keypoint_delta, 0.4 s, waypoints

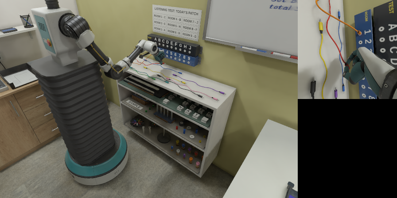R 90 625 1348, 53 85 -1, 0 1 100, 2, tips 18 33 107, 19 55 109, 7 45 62, -10 43 56, -22 42 50. Base. Camera 1549, -2 58 81, 100 3 0

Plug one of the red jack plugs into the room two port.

R488471494498498562485497551t502520487i504480485m500500500r500500500l501499501 B500500500
